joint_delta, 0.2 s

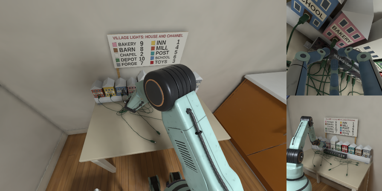R joints -26 35 106 -130 36 -135, 623 200 929, 84 -6 -54, 6 -98 20, 22, tips 0 -19 146, 15 9 146, -16 10 146. Torso joints 253. Base. Camera 54 198 1503, 69 -10 -71, -14 -99 0

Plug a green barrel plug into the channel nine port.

R494472505605455558501t500500500i501501500m500500500 B500500500
